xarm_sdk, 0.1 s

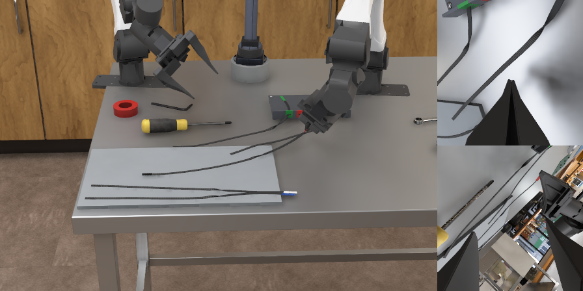R 253 -93 81, 46 75 -47, -42 65 63, 75. L 336 151 23, -18 -48 -86, 33 79 -52, 1. Camera 1754 105 754, -87 -9 -48, -10 99 -1
right.set_servo_cartesian([252.7, -92.9, 81.1, 126.9, 37.9, 173.4])
right.set_gripper_position(850)
left.set_servo_cartesian([336.0, 150.7, 23.0, -149.0, 0.8, 158.0])
left.set_gripper_position(8)

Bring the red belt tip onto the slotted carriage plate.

right.set_servo_cartesian([252.5, -92.9, 81.0, 126.9, 37.9, 173.4])
left.set_servo_cartesian([314.0, 147.1, 19.8, -139.8, 0.9, 166.1])
left.set_gripper_position(0)
